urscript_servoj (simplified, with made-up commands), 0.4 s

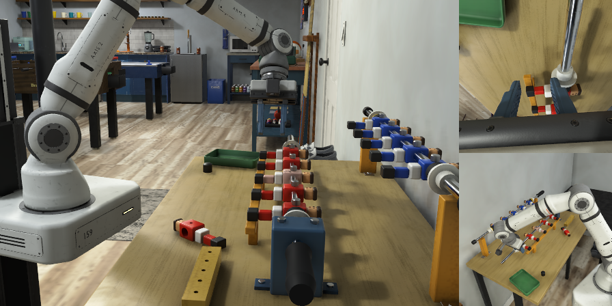R joints -43 26 94 -24 75 129, 483 278 113, 11 -44 -89, 97 25 0, 41. Torso joints 403. Camera 815 -848 331, -36 91 -23, 93 37 0
servoj([-0.7576, 0.4538, 1.6454, -0.4246, 1.3124, 2.2429])
rq_move(159)
set_torso([0.403])

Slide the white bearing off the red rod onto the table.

servoj([-0.7983, 0.6320, 1.4040, -0.6342, 1.5723, 2.2749])
